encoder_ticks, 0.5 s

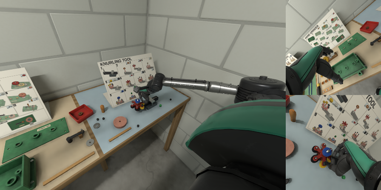R joints 52 81 -62 109 53 -52 49, 497 -383 922, -1 0 -100, 99 -16 -1, 1, tips 17 34 107, 19 56 108, 6 44 63, -10 43 56, -22 41 52. L joints 39 61 -14 130 58 -98 41, 440 264 1102, 0 0 -100, -100 0 0, 96, tips 15 12 123, 21 -106 124, 4 -106 125, -13 -107 122, -28 -104 102. Torso joints 299. Base. Head -38 34. Camera 102 -54 1368, 61 -50 -61, -61 -79 4
2641,2966,1347,3290,2647,1452,2601,1,17,34,107,19,56,108,6,44,63,-10,43,56,-22,41,52,2497,2740,1893,3523,2710,938,2511,96,15,12,123,21,-106,124,4,-106,125,-13,-107,122,-28,-104,102,299,0,0,2048,1620,2438

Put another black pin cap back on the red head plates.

2642,2966,1348,3290,2648,1450,2599,0,18,44,102,21,46,103,6,44,64,-10,43,57,-22,41,52,2496,2741,1894,3523,2710,938,2511,96,15,12,123,21,-106,124,4,-106,125,-13,-107,122,-28,-104,102,299,0,0,2048,1621,2437
